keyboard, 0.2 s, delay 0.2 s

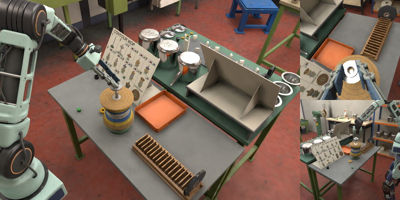R -131 732 830, 64 77 -8, -11 0 -99, 31. Base. Camera 1046, 3 71 70, 100 -4 0

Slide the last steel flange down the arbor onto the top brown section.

> f25 s1 x10
